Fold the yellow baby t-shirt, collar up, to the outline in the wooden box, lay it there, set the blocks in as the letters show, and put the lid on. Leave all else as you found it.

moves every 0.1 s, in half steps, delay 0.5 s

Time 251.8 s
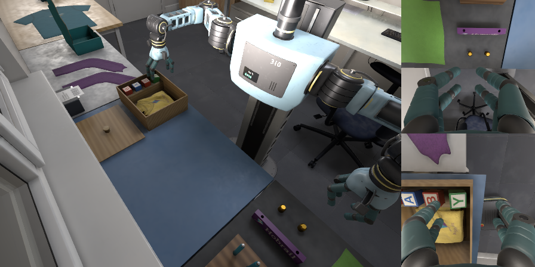C551 R457655468495600495575507566096t519444631i519556631m481556631r481444631e514607523 L593625295499600500436500577026t519521631i519479631m481479631r481521631e658597325

R500502500
R500506500
R500510500
R500512500
R500514500
R502514501
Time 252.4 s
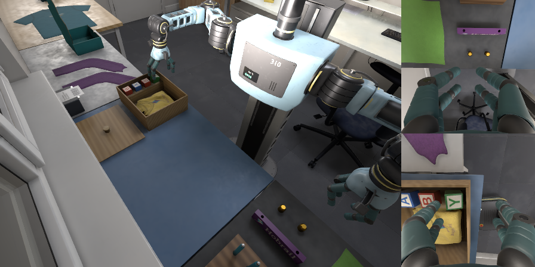C551 R458655469495600495575506566096t519444631i519556631m481556631r481444631e515606524 L593625295499600500436500577026t519521631i519479631m481479631r481521631e658597325

R502516501
R502514501
R500514500
R500514500
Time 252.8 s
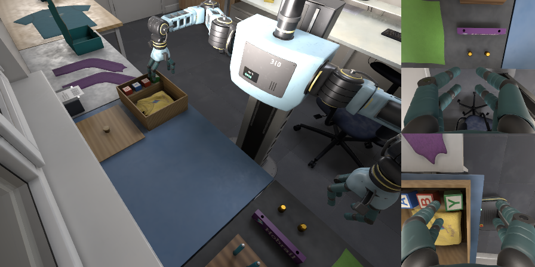C551 R458657469495600495575506566096t519444631i519556631m481556631r481444631e515606524 L593625295499600500436500577026t519521631i519479631m481479631r481521631e658597325

R500512500e500506500
R502510501
R501506503
R501506503
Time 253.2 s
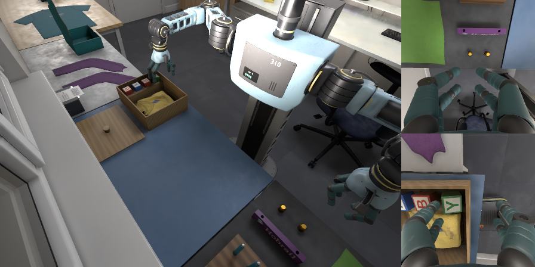C551 R458660469495600495575506566096t519444631i519556631m481556631r481444631e515606524 L593625295499600500436500577026t519521631i519479631m481479631r481521631e658597325

R502504501
R503504502
hold
R502502504
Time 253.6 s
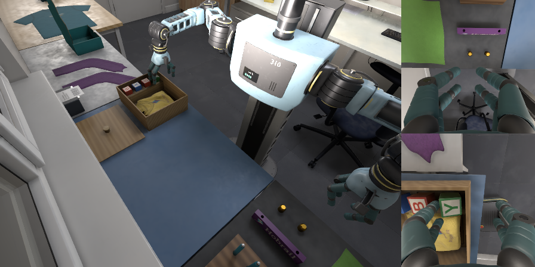C551 R458662469496600495575506566096t519444631i519556631m481556631r481444631e516607524 L593625295499600500436500577026t519521631i519479631m481479631r481521631e658597325

hold
R503500502
R503500502t500501500
hold
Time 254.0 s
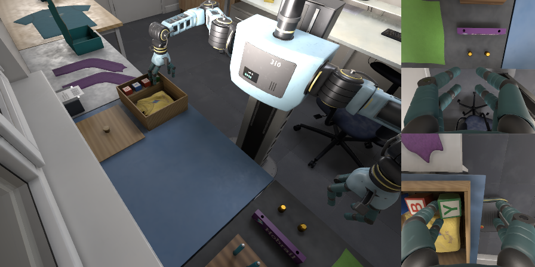C551 R458663469495600495575507566096t519444631i519556631m481556631r481444631e516607524 L593625295499600500436500577026t519521631i519479631m481479631r481521631e658597325

hold
hold
Rt500501500
hold
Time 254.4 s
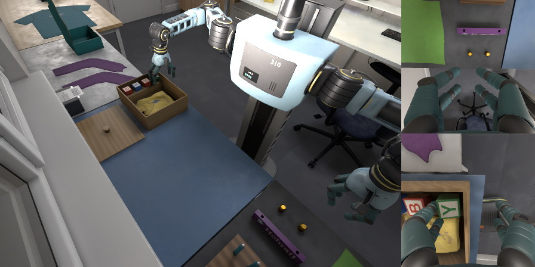C551 R458663469495600495575506566097t519443631i519556631m481556631r481444631e516606524 L593625295499600500436500577026t519521631i519479631m481479631r481521631e658597325

hold
hold
hold
hold
hold
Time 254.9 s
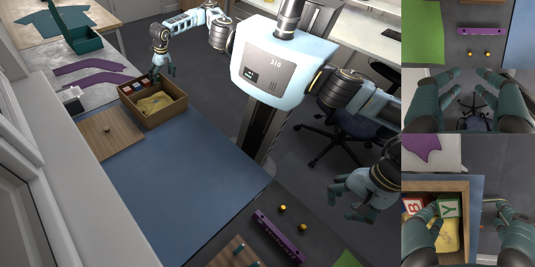C551 R458663469495600495575506566096t519444631i519556631m481556631r481444631e516606524 L593625295499600500436500577026t519521631i519479631m481479631r481521631e658597325

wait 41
R500498500
R498498499
R498496499
R498494499
R498492499
R498488499
R498484499
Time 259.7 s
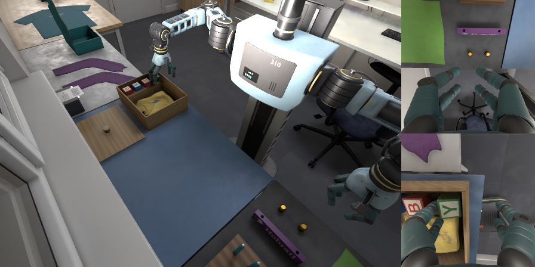C551 R458663469495600495575506566097t519443631i519556631m481556631r481444631e516606524 L593625295499600500436500577026t519521631i519479631m481479631r481521631e658597325

R498482499
R500482500
R502482501
R502482501
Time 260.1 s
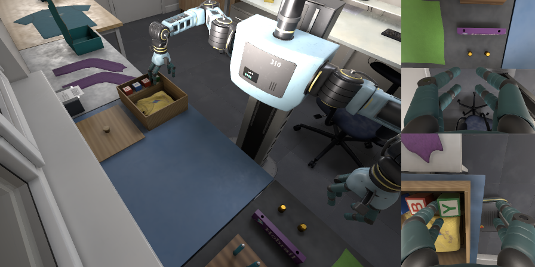C551 R458662469495600495575506566096t519444631i519556631m481556631r481444631e516606524 L593625295499600500436500577026t519521631i519479631m481479631r481521631e658597325

R500482500
R500484500e498508499
R499486502
R502488501
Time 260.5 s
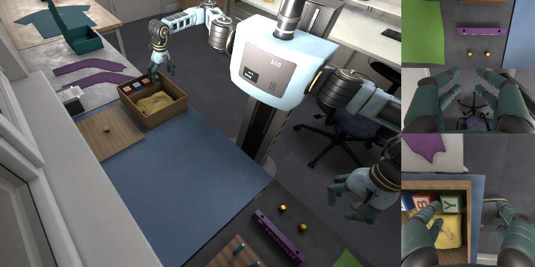C551 R457659468495600495575506566096t519444631i519556631m481556631r481444631e515606524 L593625295499600500436500577026t519521631i519479631m481479631r481521631e658597325

hold
R502496501
hold
hold
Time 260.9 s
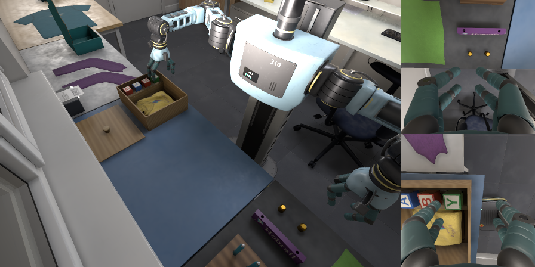C551 R457656468495600495575506566096t519444631i519556631m481556631r481444631e515606524 L593625295499600500436500577026t519521631i519479631m481479631r481521631e658597325

R500496500t500512500i500488500m500488500r500512500
R500492500
R498486499t500512500i500488500m500488500r500511500
R498484496t500512500i500489500m500488500r500511500
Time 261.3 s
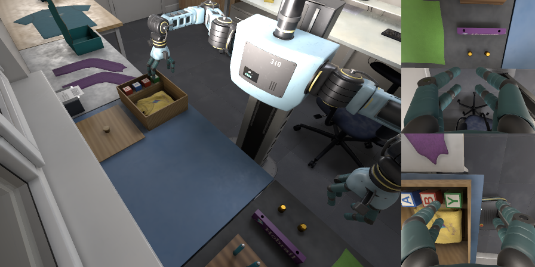C551 R457655469495600495575506566096t519444631i519556631m481556631r481444631e515607523 L593625295499600500436500577026t519521631i519479631m481479631r481521631e658597325

R494482494t500512500i500488500m500488500r500511500
R494482491t500512500i500488500m500488500r500511500
R492484490t500505500i500490500m500494500r500511500
R490484486t500504500i500495500m500495500r500505500
R486486482i500496500m500496500r500505500
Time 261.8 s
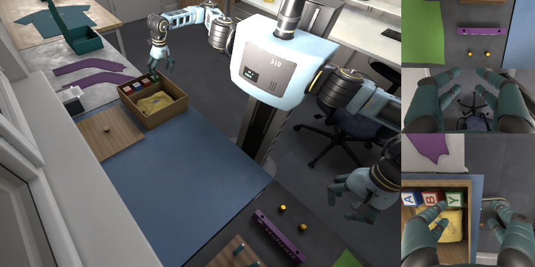C551 R457653468495600495575507566068t519459631i519543631m481543631r481457631e514607523 L593625295499600500436500577026t519521631i519479631m481479631r481521631e658597325

R481488474t500505499i500494499m500493499r500505499
R474490462503502499500t500501500i500499500m500499500r500501500
R467490451i500499500m500499500r500501500e428492479
R459490437503502499500i500501500m500501500e411494465
